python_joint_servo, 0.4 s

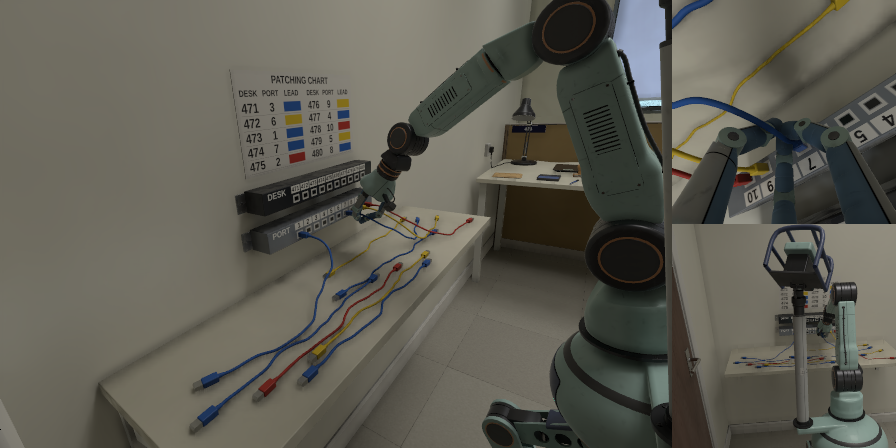R joints 5 3 112 15 20 -39, 534 -22 116, 55 4 -83, 77 37 53, 0, tips 0 -10 148, 5 1 142, -6 4 145. Torso joints 125. Base. Camera 43 728 413, 57 -75 -33, -80 -59 -6
arm.servo_j([0.079, 0.054, 1.955, 0.270, 0.353, -0.687])
arm.gripper.move(0.000)
arm.move_thumb(0.000, -0.010, 0.148)
arm.move_index(0.005, 0.001, 0.142)
arm.move_middle(-0.006, 0.004, 0.145)
torso.move(0.125)
base.move(0.000, 0.000, 0.000)

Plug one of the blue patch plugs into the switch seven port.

arm.servo_j([0.080, 0.071, 1.934, 0.273, 0.355, -0.694])
arm.gripper.move(0.001)
arm.move_thumb(0.000, -0.007, 0.146)
arm.move_index(-0.002, -0.002, 0.139)
arm.move_middle(-0.008, 0.014, 0.151)
